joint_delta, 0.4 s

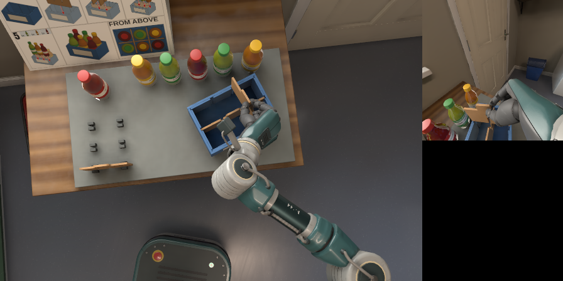R joints 74 42 -73 109 28 -90 133, 647 -120 222, 57 34 -75, 52 -86 1, 0, tips 15 38 124, 17 53 126, 6 44 66, -10 42 59, -21 40 54. Torso joints 675. Base. Camera 451 -65 1155, 10 2 -99, 16 -99 0

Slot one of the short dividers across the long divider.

R486488497487490488518500t501508498i501493498m500500500r500499501l500499501 B500500500
